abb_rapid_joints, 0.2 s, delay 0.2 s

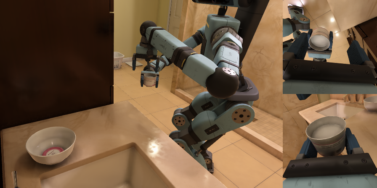R joints 52 -17 -81 72 -63 18 -67, 389 424 992, -18 98 0, 98 18 0, 62. L joints 33 80 -20 127 90 -106 -41, 410 461 1080, 1 3 -100, 99 13 1, 94. Torso joints 287. Camera 245 1368 1396, 17 -88 -44, -97 -22 6
T_ROB_R: MoveAbsJ [51.7,-17.3,-80.7,72.2,-63.2,17.5,-67.2], vmax, fine, tool0;
T_ROB_R: g_MoveTo 61.7;
T_ROB_L: MoveAbsJ [32.5,80.2,-19.9,127.3,89.7,-106.2,-41.0], vmax, fine, tool0;
T_ROB_L: g_MoveTo 93.7;
Set_torso [286.7];

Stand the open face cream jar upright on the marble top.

T_ROB_R: MoveAbsJ [51.4,-17.3,-80.5,72.1,-63.2,17.7,-67.5], vmax, fine, tool0;
T_ROB_R: g_MoveTo 51.9;
T_ROB_L: MoveAbsJ [29.9,78.6,-23.0,132.5,87.9,-102.1,-32.6], vmax, fine, tool0;
Set_torso [288.7];
